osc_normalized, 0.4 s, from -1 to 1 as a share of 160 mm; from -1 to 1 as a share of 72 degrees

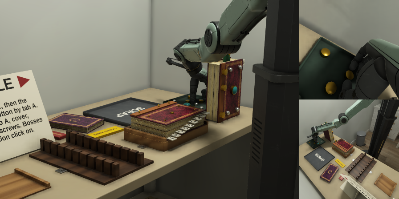R 813 -29 4, 0 0 -100, 50 -87 0, 15, tips 22 32 129, 23 81 130, 8 52 90, -13 49 80. Base. Camera -1068 545 535, 95 -18 -26, -18 -98 1

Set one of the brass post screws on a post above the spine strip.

[-0.003, 0.001, -0.017, 0.000, 0.000, 0.000, 0.74, 0.000, 0.006, 0.000, 0.000, 0.000, 0.000, 0.000, 0.000, 0.000, 0.000, 0.000, 0.000, 0.000, 0.000, 0.000]
